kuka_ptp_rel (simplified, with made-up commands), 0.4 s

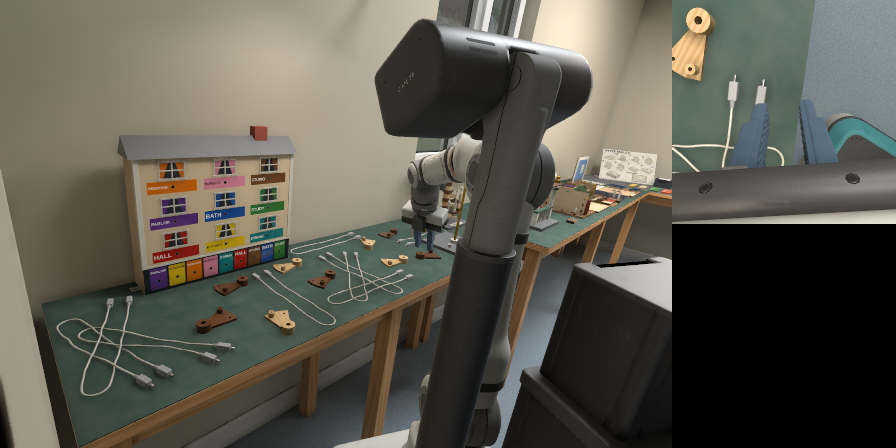R joints 15 -3 109 -16 58 45, 481 -161 888, 21 -29 -93, -80 -60 0, 24. Torso joints 194. Base. Camera -331 391 1246, 89 -32 -32, -31 -95 9

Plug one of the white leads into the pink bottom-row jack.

PTP_REL {A1 -6.54, A2 3.37, A3 1.74, A4 -10.07, A5 -0.76, A6 24.35}
